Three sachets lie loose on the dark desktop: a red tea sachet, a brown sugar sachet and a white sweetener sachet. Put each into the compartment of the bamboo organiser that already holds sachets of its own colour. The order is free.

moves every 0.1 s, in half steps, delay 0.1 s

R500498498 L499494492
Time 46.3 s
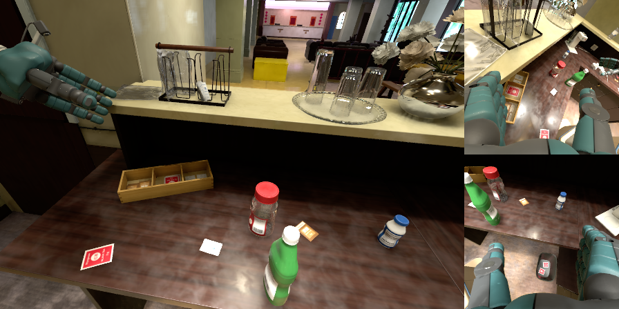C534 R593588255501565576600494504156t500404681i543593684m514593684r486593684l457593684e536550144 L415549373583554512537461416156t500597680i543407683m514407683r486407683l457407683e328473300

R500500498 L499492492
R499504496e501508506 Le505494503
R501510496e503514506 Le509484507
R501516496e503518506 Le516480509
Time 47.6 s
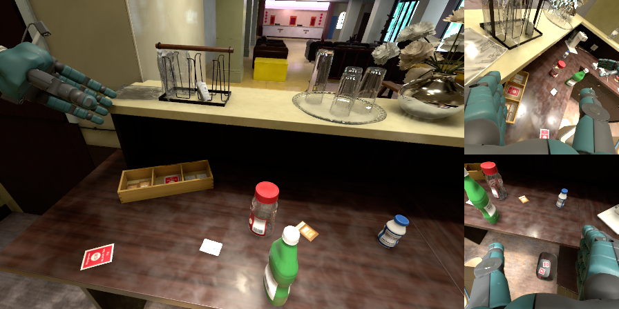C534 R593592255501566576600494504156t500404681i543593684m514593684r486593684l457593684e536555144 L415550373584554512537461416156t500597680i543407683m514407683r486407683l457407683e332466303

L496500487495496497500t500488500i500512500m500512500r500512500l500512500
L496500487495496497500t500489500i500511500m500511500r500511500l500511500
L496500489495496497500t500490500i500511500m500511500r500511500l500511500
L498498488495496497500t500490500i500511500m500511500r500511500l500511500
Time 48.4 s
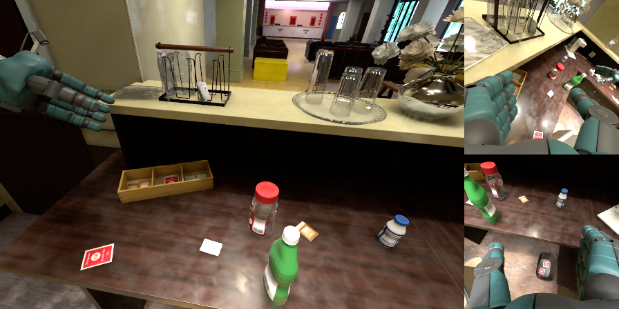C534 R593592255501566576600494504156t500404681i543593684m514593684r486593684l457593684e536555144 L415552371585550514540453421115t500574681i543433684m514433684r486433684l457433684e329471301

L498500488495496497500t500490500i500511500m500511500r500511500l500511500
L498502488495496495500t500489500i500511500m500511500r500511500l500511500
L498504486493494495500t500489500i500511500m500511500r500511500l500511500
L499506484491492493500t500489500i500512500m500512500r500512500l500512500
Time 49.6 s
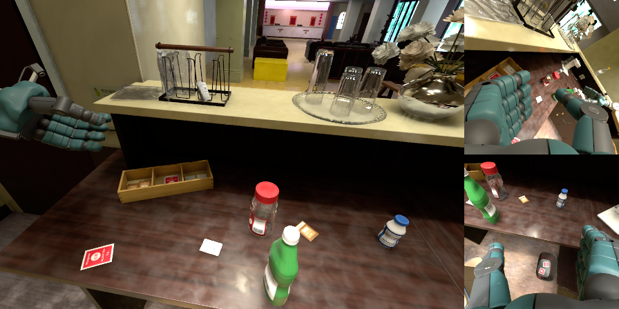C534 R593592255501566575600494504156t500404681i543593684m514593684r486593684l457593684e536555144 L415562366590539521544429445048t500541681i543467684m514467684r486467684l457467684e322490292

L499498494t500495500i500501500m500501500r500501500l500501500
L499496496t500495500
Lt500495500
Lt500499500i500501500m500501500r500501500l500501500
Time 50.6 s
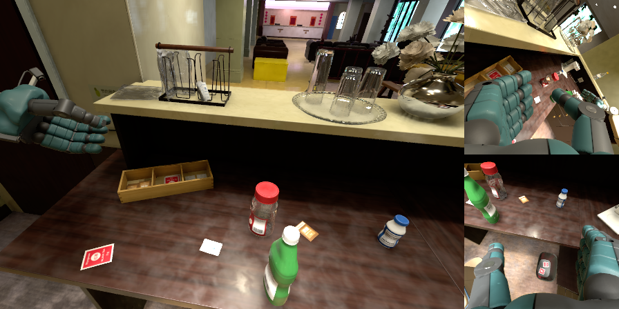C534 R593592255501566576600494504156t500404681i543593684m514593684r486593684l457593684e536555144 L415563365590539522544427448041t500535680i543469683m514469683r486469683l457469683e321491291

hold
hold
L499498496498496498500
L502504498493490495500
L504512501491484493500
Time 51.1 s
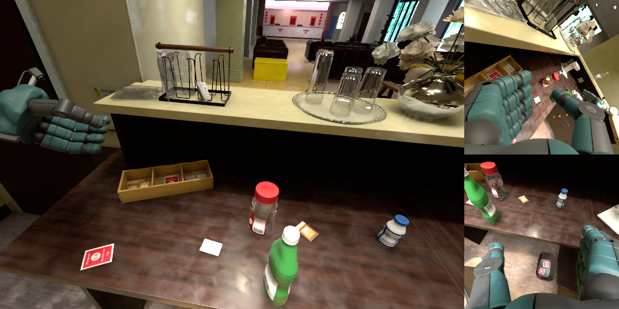C534 R593592255501566575600494504156t500404681i543593684m514593684r486593684l457593684e536555144 L415563365589539522545426449040t500535680i543469683m514469683r486469683l457469683e321491291

L507518503486476490500
L509524505482470489500
L513528506477466486500
L515530506475462482500
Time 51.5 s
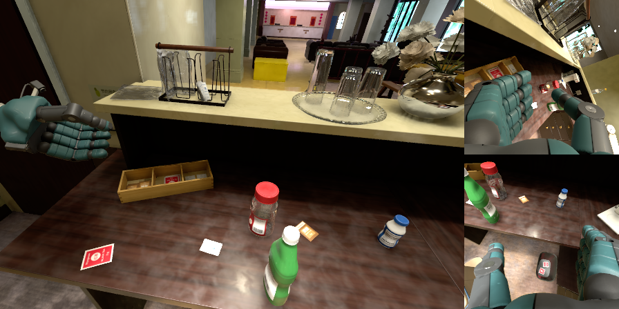C534 R593592255501566575600494504156t500404681i543593684m514593684r486593684l457593684e536555144 L417568367587535533546419465040t500535680i543469683m514469683r486469683l457469683e320500287

L517532505470458479500
L518534501467456475500
L522534498467454473500
L524530496465454472500
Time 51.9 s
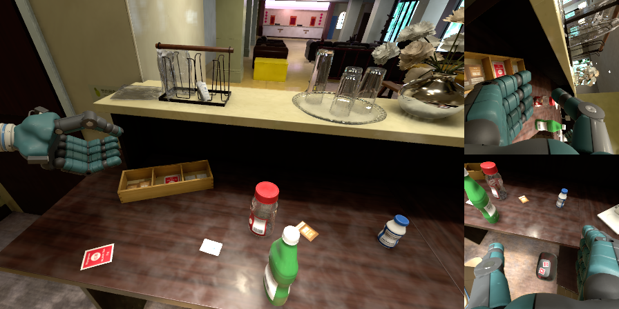C534 R593592255501566575600494504156t500404681i543593684m514593684r486593684l457593684e536555144 L421576369580531552538408497040t500535680i543469683m514469683r486469683l457469683e321518278

L523528494462454470500
L522526488462456468500
L522522484464458468500
L519518482466460469500
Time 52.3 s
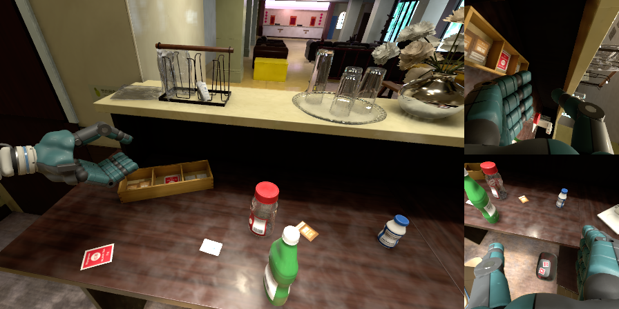C534 R593592255501566575600494504156t500404681i543593684m514593684r486593684l457593684e536555144 L427584369566531569511406532040t500535680i543469683m514469683r486469683l457469683e329538267

L519516481469464471500
L519514482473468474500
L519512482476472476500
L515508483480478479500
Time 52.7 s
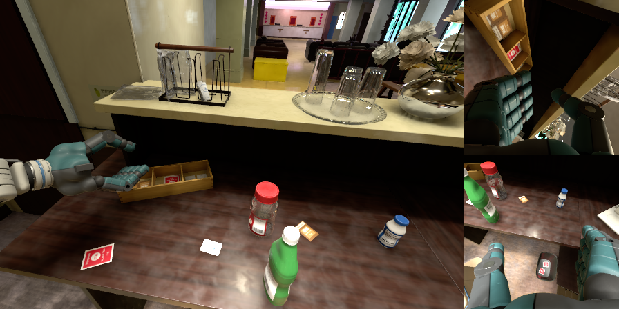C534 R593592255501566576600494504156t500404681i543593684m514593684r486593684l457593684e536555144 L431588366552535578479416551040t500535680i543469683m514469683r486469683l457469683e338551258

L512506488483482485500
L507502491488488490500
L503500493
hold
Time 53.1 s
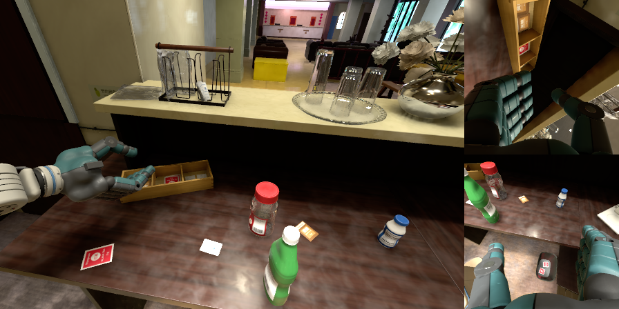C534 R593593255501566576600494504156t500404681i543593684m514593684r486593684l457593684e536555144 L434590364545538580462427557040t500535680i543469683m514469683r486469683l457469683e345556254

L498498498500500500500
hold
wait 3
L498498502
hold
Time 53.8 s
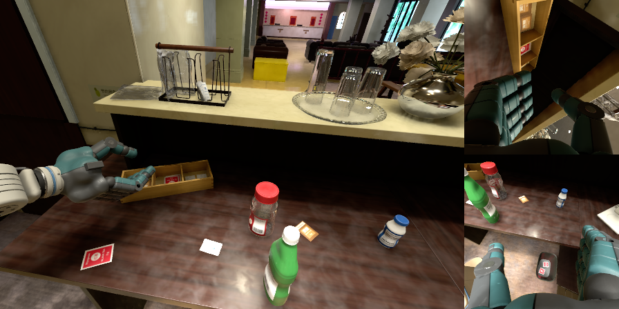C534 R593593255501566576600494504156t500404681i543593684m514593684r486593684l457593684e536555144 L434590364545539580461427557040t500535680i543469683m514469683r486469683l457469683e345557253

hold
L498498500
hold
hold
L502498498500498498500
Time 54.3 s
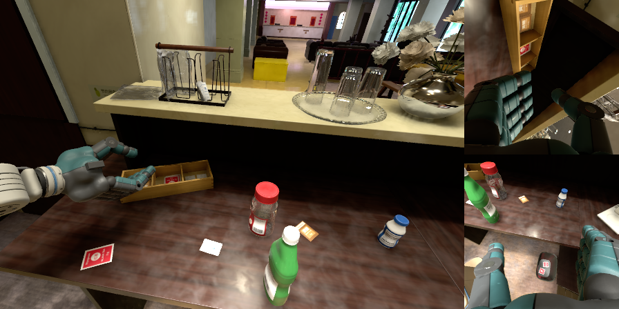C534 R593593255501565576600494504156t500404681i543593684m514593684r486593684l457593684e536555144 L434591364545539580461427557040t500535680i543469683m514469683r486469683l457469683e345557254

L504500497497494496500
L509502494493488493500
L513504494488484490500
L519508495485478486500
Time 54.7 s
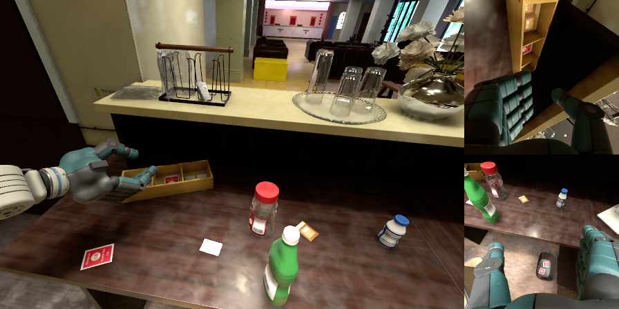C534 R593592255501566576600494504156t500404681i543593684m514593684r486593684l457593684e536555144 L435591364542540582455431557040t500535680i543469683m514469683r486469683l457469683e348559253

L521510494483474483500
L523510492483474483500
L523510492483474483500
L523510492483472483500
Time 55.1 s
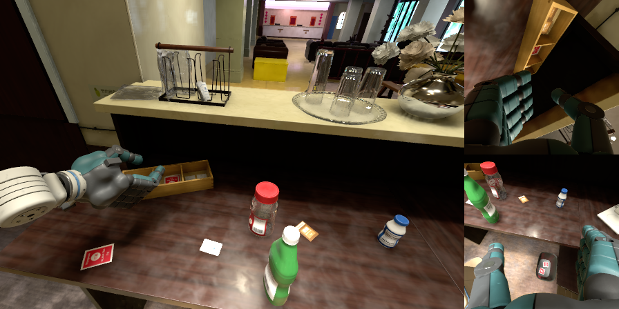C534 R593593255501566576600494504156t500404681i543593684m514593684r486593684l457593684e536555144 L440594363532546583437444555040t500535680i543469683m514469683r486469683l457469683e360565249

L523510492481472483500
L523510492481472485500
L523510492481472485500
L523510492483472483500
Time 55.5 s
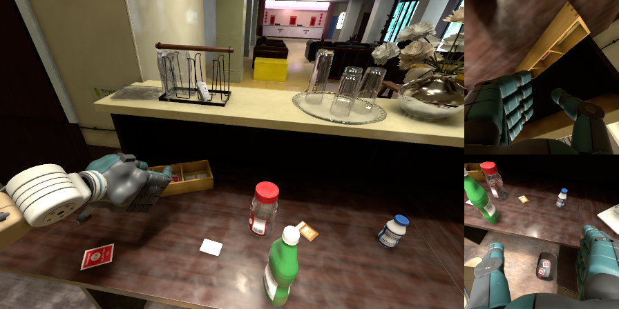C534 R593593255501565576600494504156t500404681i543593684m514593684r486593684l457593684e536555144 L445597361520554582421460546040t500535680i543469683m514469683r486469683l457469683e374570247

L523510492483472483500
L523510490481474485500
L525508490481474485500
L525508490483472485500
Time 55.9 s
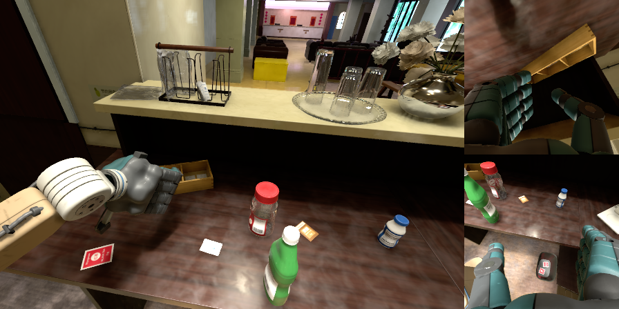C534 R594593255501565576600494504156t500404681i543593684m514593684r486593684l457593684e536555144 L450600359511562577409475533040t500535680i543469683m514469683r486469683l457469683e386573248

L525508490483470485500
L525510490483472485500
L525510490483472485500
L524510488483472485500
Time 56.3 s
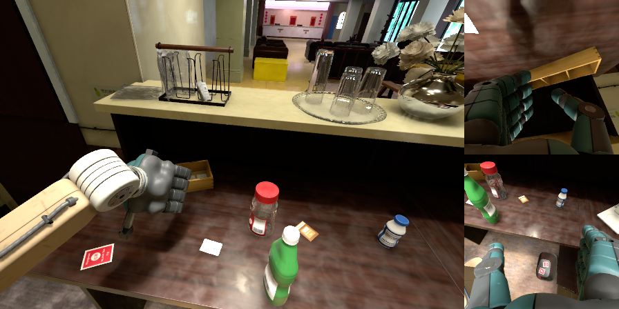C534 R594593255501565576600494504156t500404681i543593684m514593684r486593684l457593684e536555144 L456603357503571571402489514040t500535680i543469683m514469683r486469683l457469683e398573251

L524508488483472485500
L524508488483470485500
L524508488483470485500
L526510485484472487500
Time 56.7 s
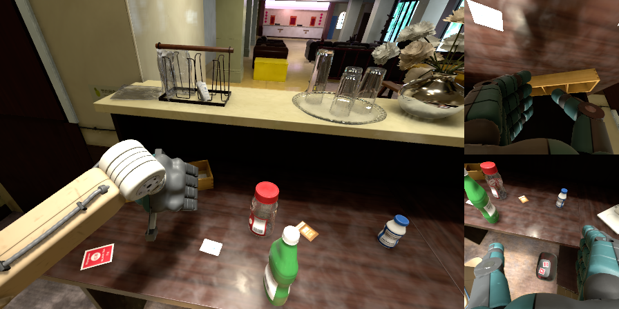C534 R594593255501565576600494504156t500404681i543593684m514593684r486593684l457593684e536555144 L462605354496579562400501492040t500535680i543469683m514469683r486469683l457469683e406572256

L526510485484472487500
L526508485484470487500
L526508485484470487500
L526508483484470487500
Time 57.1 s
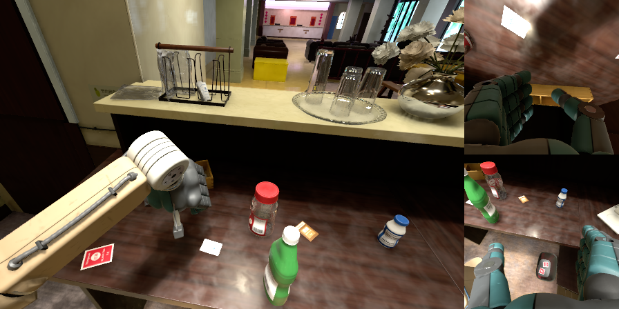C534 R594593255501565576600494504156t500404681i543593684m514593684r486593684l457593684e536555144 L468608351492586551405509470040t500535680i543469683m514469683r486469683l457469683e414570262

L526508483484470487500
L526510483484470487500
L526510483484470487500
L526510483484470487500
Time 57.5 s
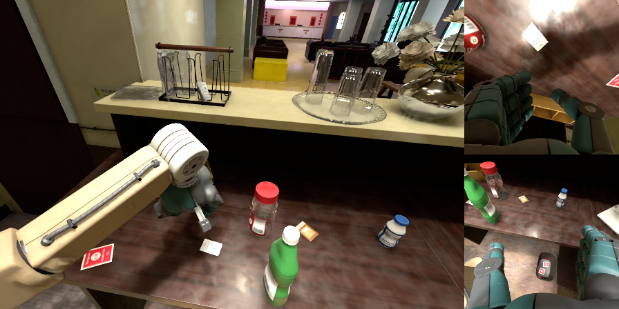C534 R594593255501565576600494504156t500404681i543593684m514593684r486593684l457593684e536555144 L474611348490592538416513448040t500535680i543469683m514469683r486469683l457469683e420567268

L526510483484470487500
L524510484484470489500
L526510483484470489500
L525514481484470489500
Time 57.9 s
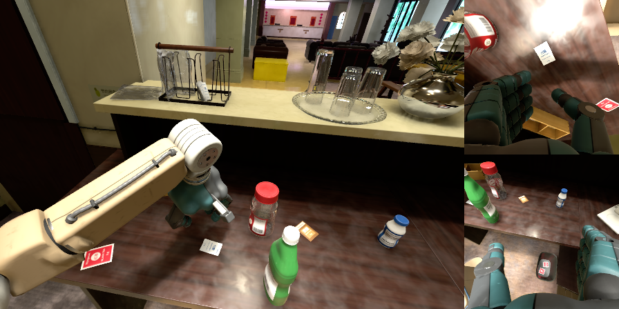C534 R594593255501565576600494504156t500404681i543593684m514593684r486593684l457593684e536555144 L480614344491596525431512429040t500535680i543469683m514469683r486469683l457469683e424564273

L525516481484470489500
L525516481484470489500
L525518481484470489500
L522518484486472490500
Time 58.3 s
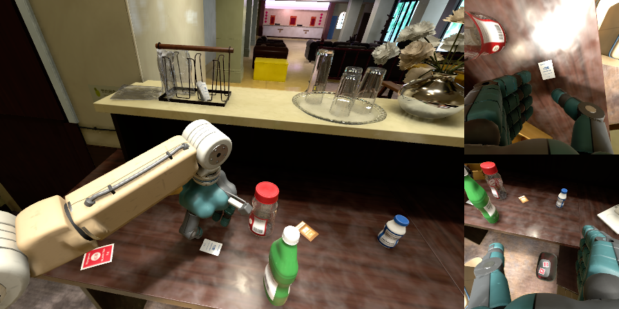C534 R594593255501565576600494504156t500404681i543593684m514593684r486593684l457593684e536555143 L486618340494599511450507413040t500535680i543469683m514469683r486469683l457469683e427561278

L518518485488474490500
L514516487490480491500
L510512490491486493500
L505506493495490497500
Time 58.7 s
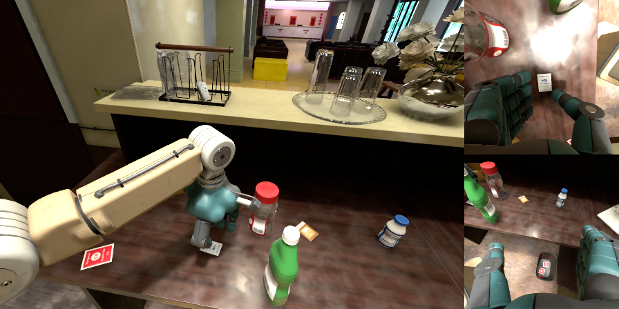C534 R594593255501565576600494504156t500404681i543593684m514593684r486593684l457593684e536555143 L491623337499600502467502406040t500535680i543469683m514469683r486469683l457469683e428560281

L501502496498494498500
hold
hold
Lt500499500i500501500m500501500r500501500l500501500
L498500498t500495500i500505500m500505500r500505500l500505500
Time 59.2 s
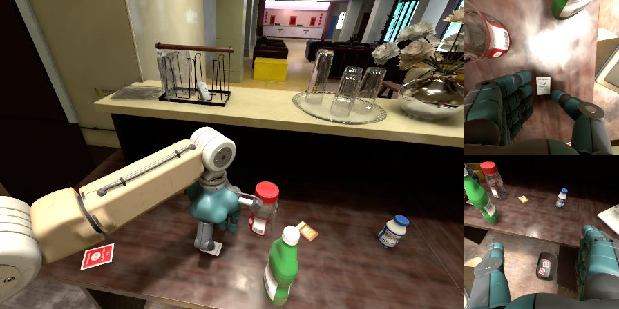C534 R594593255501565576600494504156t500404681i543593684m514593684r486593684l457593684e536555143 L492624336500600500470500404040t500535680i543469683m514469683r486469683l457469683e429559282

L499504496
L501508494500498498500i500504500m500504500r500504500l500504500
L503508493t500495500i500503500m500503500r500503500l500503500
L501506494t500498500i500501500m500501500r500501500l500501500
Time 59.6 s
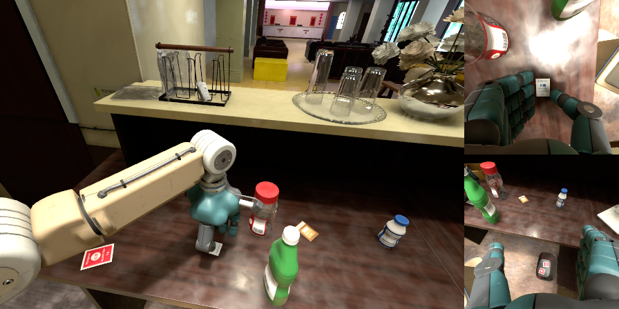C534 R594593255501565576600494504156t500404681i543593684m514593684r486593684l457593684e536555143 L492625335500600500471500404032t500531680i543473683m514473683r486473683l457473683e429559281

L501504494500498500500t500500501
L501506494t500499500
L501506496500498500500t500497499i500501500m500501500r500501500l500501500
L501506496t500499500i500499500m500499500r500499500l500499500
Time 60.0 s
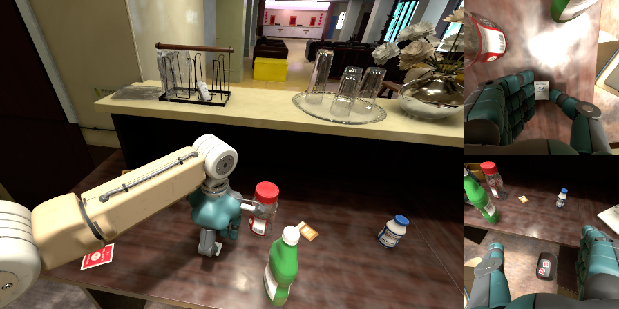C534 R594593255501565576600494504156t500404681i543593684m514593684r486593684l457593684e536555143 L493627334500600500472500404029t500529680i543474683m514474683r486474683l457474683e430560280

L501506496t500497499i500501500m500501500r500501500l500501500
L499508496t500496499i500501500m500501500r500501500l500501500
L498508498
L496510499t500500501
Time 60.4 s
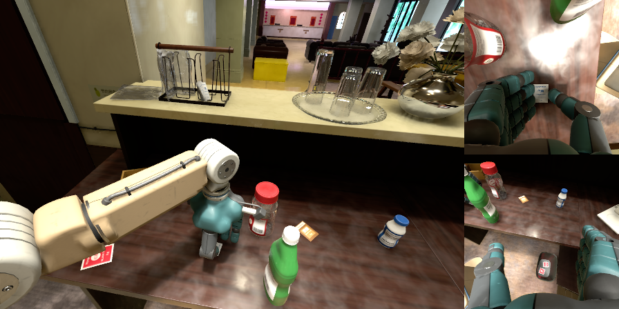C534 R594593255501565576600494504156t500404681i543593684m514593684r486593684l457593684e536555143 L494629333500600500473500404026t500527680i543475683m514475683r486475683l457475683e430559280

L498508500
L498508498t500502501
L498508498
L496508499
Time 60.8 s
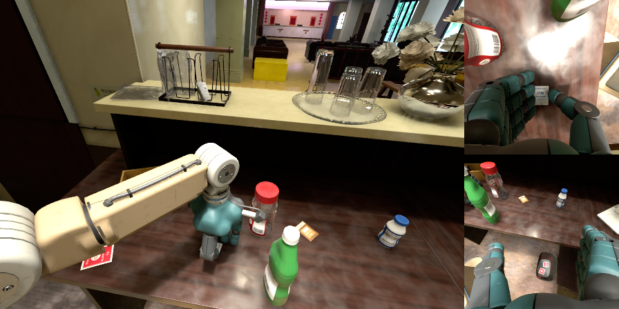C534 R594593255501565576600494504156t500404681i543593684m514593684r486593684l457593684e536555143 L494632333500600500472500404026t500527680i543475683m514475683r486475683l457475683e430559280

L498508500
L498508500
L498508500
L498508498
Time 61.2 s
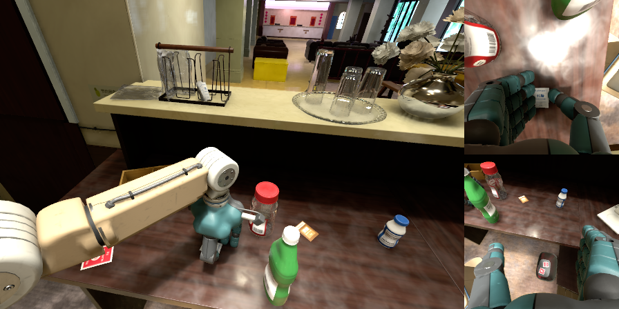C534 R594593255501565576600494504156t500404681i543593684m514593684r486593684l457593684e536555143 L494634333500600500472500404026t500527680i543475683m514475683r486475683l457475683e431559280

L496496499
hold
hold
hold
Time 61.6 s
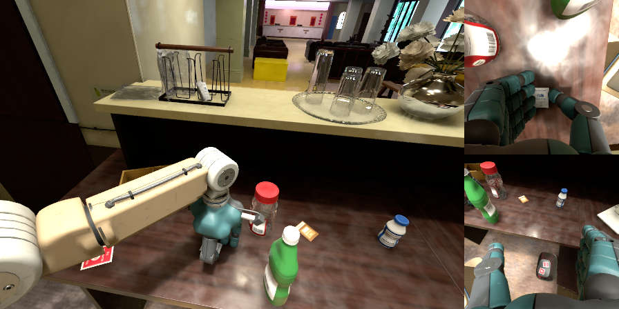C534 R594593255501565576600494504156t500404681i543593684m514593684r486593684l457593684e536555144 L493634333500600500472500404026t500527680i543475683m514475683r486475683l457475683e431559280

hold
hold
L498500500t500496500i500504500m500504500r500504500l500504500
L498504500t500495500
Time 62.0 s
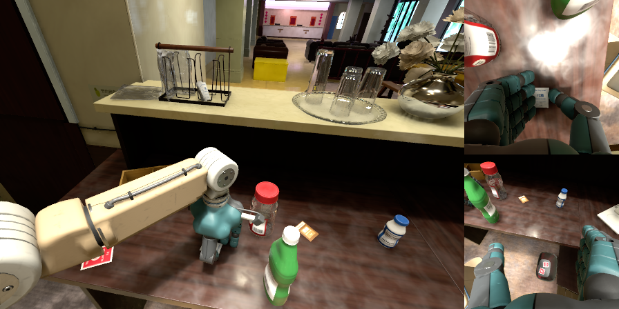C534 R594593255501565576600494504156t500404681i543593684m514593684r486593684l457593684e536555143 L493634333500600500472500404026t500527680i543475683m514475683r486475683l457475683e430559280

Li500504500m500504500r500504500l500504500
Lt500495500i500504500m500504500r500504500l500504500
Lt500495500i500504500m500504500r500504500l500504500
Lt500495500i500504500m500504500r500504500l500504500
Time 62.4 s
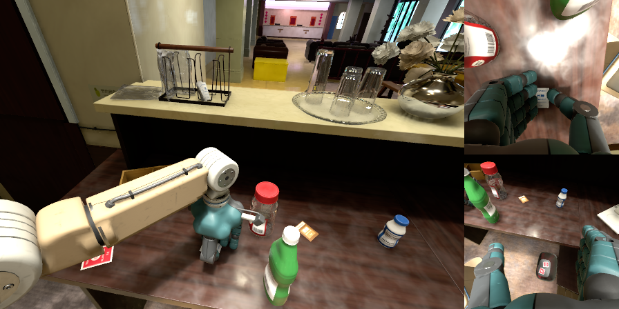C534 R594593254501565576600494504156t500404681i543593684m514593684r486593684l457593684e536555144 L494634333500600499472499404018t500524680i543480683m514480683r486480683l457480683e431559280

Lt500495500i500504500m500504500r500504500l500504500
L496502501t500495500i500504500m500504500r500504500l500504500
Lt500495500i500504500m500504500r500504500l500504500
L496500501t500495500
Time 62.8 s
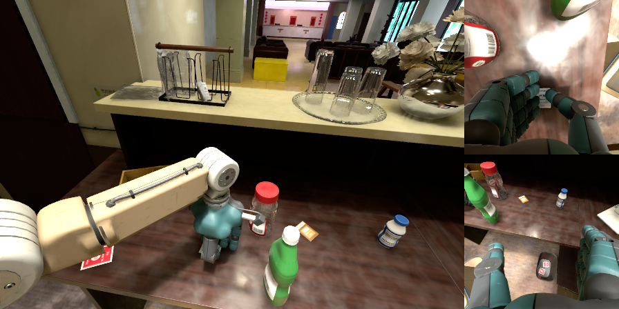C534 R594593255501565576600494504156t500404681i543593684m514593684r486593684l457593684e536555144 L494634333500600499472499404010t500521680i543485683m514485683r486485683l457485683e431559280

Lt500497499i500500501m500500501r500500501l500500501
L496498501t500495498i500501500m500501500r500501500l500501500
L496498501
hold
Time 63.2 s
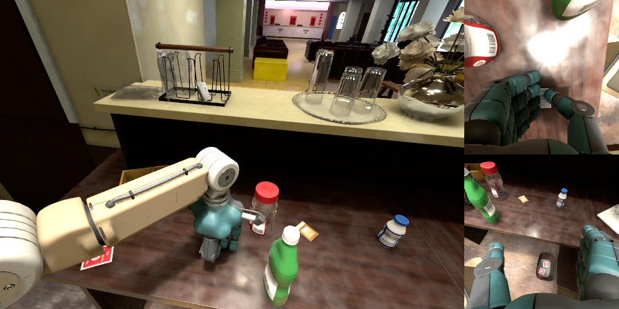C534 R594593255501565576600494504156t500404681i543593684m514593684r486593684l457593684e536555144 L494634333500600500473500404006t500518680i543487683m514487683r486487683l457487683e431559280

L496496499
hold
L498496500
Lt500498500
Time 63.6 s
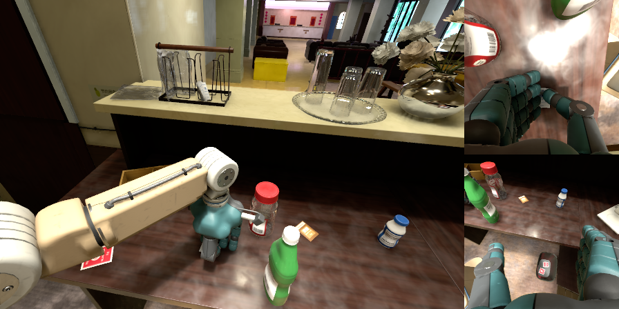C534 R594593255501565576600494504156t500404681i543593684m514593684r486593684l457593684e536555144 L493634333500600500473500404003t500516679i543487683m514487683r486487683l457487683e430559280

hold
Li500501500m500501500r500501500l500501500
hold
L496492499t500499500
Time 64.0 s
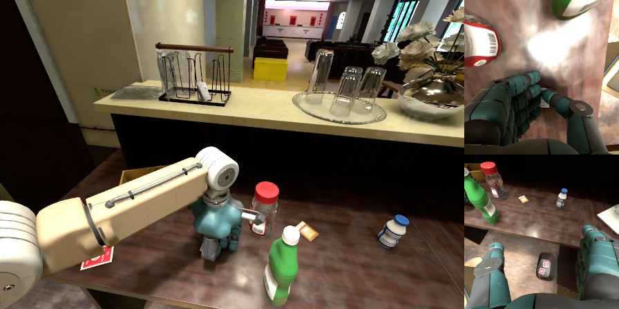C534 R594593255501565576600494504156t500404681i543593684m514593684r486593684l457593684e536555143 L494634333500600500472500404001t500515679i543488683m514488683r486488683l457488683e431559280

L496486499i500501500m500501500r500501500l500501500
L496476499t500501501i500499500m500499500r500499500l500499500
L496462501502498498500t500502501
L494456503503498495500
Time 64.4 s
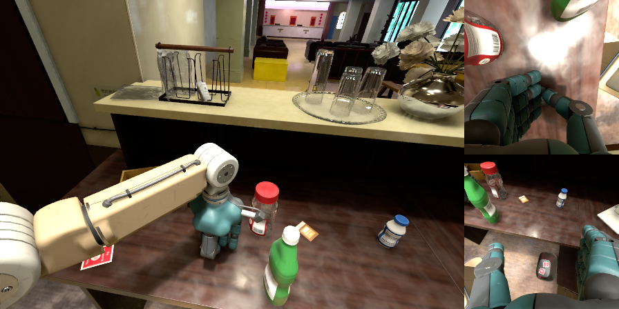C534 R594593255501565576600494504156t500404681i543593684m514593684r486593684l457593684e536555143 L494630333501600500473501404001t500515679i543488683m514488683r486488683l457488683e430560280

L494472503
hold
L498498500
Lt500502500i500498500m500498500r500498500l500498500
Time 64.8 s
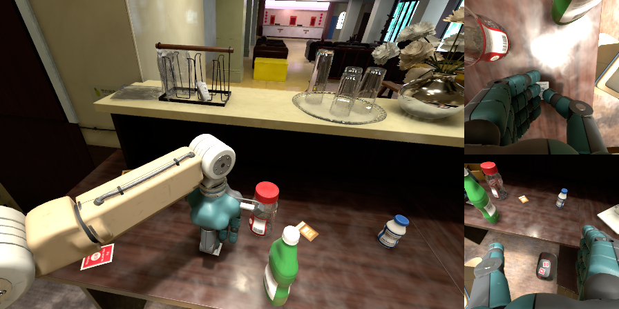C534 R594593255501565576600494504156t500404681i543593684m514593684r486593684l457593684e536555143 L493626334502600502473502404003t500516680i543487683m514487683r486487683l457487683e429560279

L494500499t500508500i500493500m500493500r500493500l500493500
L489506498498500502500t500513500i500487500m500487500r500487500l500487500
L489510498496498503500t500517500i500485500m500485500r500485500l500485500
L496508499498498502500i500487500m500487500r500487500l500487500
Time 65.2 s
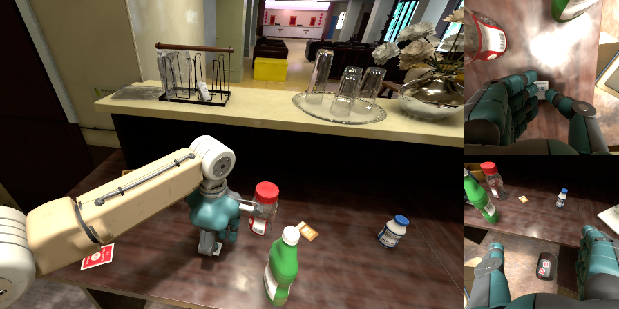C534 R594593255501565576600494504156t500404681i543593684m514593684r486593684l457593684e536555143 L492627334501600501474501404019t500523680i543479683m514479683r486479683l457479683e428560279

L500504500t500510500
hold
hold
hold
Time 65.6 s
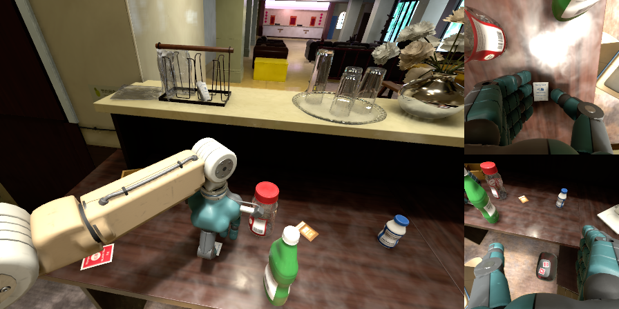C534 R594593255501565576600494504156t500404681i543593684m514593684r486593684l457593684e536555143 L493629334500600500474500403040t500534680i543468683m514468683r486468683l457468683e429560280

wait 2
L496498501t500497500i500504500m500504500r500504500l500504500
L496502501498500500500t500496500i500505500m500505500r500505500l500505500
L494506501t500496500
L494508503t500496500i500504500m500504500r500504500l500504500
